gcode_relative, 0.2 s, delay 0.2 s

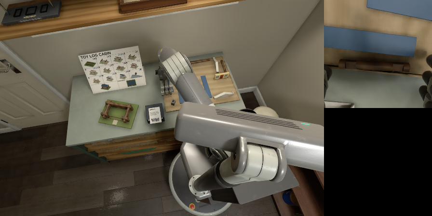R 668 126 57, 0 10 -99, -100 5 1, 152, tips 0 -90 176, 30 88 178, 0 87 178, -30 87 178. Base. Camera -70 266 1137, 45 -6 -89, -27 -96 -7

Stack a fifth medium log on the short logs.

G91 G1 X-0.1 Y0.0 Z-2.5
